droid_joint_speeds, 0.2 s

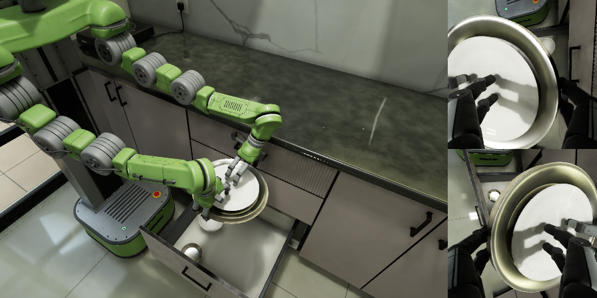R joints -10 48 29 29 153 132 63, 659 -9 784, -7 35 -93, 12 93 34, 88, tips 19 -59 147, 18 44 148, -18 44 148, -18 -56 147. L joints 1 74 -2 24 145 136 34, 673 141 778, -21 -27 -94, 9 95 -29, 102, tips 18 65 146, 18 -53 147, -18 -52 147, -18 65 145. Torso joints 508. Camera 943 -399 1515, -37 59 -71, 85 53 0

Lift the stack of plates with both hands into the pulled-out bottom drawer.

[0.00, -0.01, 0.03, -0.03, 0.00, -0.01, 0.00, 0.39, 0.000, -0.012, -0.001, 0.000, 0.008, 0.000, 0.000, 0.008, 0.000, 0.000, -0.011, 0.000, 0.00, 0.05, -0.04, -0.02, 0.02, -0.02, 0.01, 0.30, 0.000, 0.005, -0.002, 0.000, 0.000, 0.000, 0.000, 0.000, 0.000, 0.000, 0.007, 0.001, -0.080]
